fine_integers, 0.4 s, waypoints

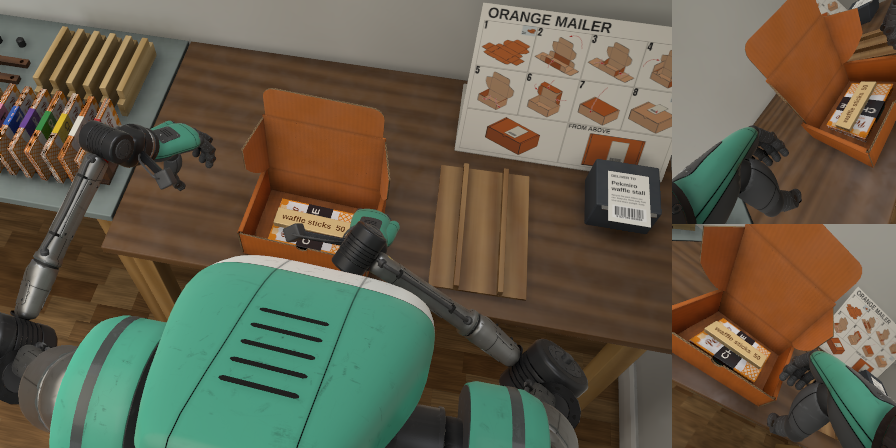R 439 -2 878, 0 1 -100, 100 -6 0, 48, tips 14 15 124, 21 78 125, 4 79 125, -13 79 122, -27 81 109. L 528 321 907, 6 -3 -100, -87 49 -6, 49, tips 15 -15 125, 21 -79 125, 4 -79 125, -13 -79 122, -27 -81 109. Base. Camera -117 -74 1890, 51 11 -85, 20 -98 -1
43944,-173,87840,-22804,-21500,-60,4834,1446,1512,12421,2109,7829,12526,365,7863,12529,-1254,7911,12156,-2713,8101,10924,52770,32118,90677,-15668,26790,-814,4913,1522,-1481,12485,2129,-7878,12548,355,-7909,12521,-1264,-7895,12188,-2750,-8114,10933,0,0,0

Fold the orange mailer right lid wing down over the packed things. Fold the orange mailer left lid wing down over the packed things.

47649,-8968,91049,-18243,-21777,-3149,4828,1452,1578,12419,2106,7802,12524,369,7779,12524,-1246,7839,12159,-2756,8070,10919,52988,31689,91794,-18901,28347,-3504,4928,1535,-1457,12485,2126,-7887,12546,358,-7916,12517,-1262,-7914,12191,-2753,-8131,10931,-2,-19,-3
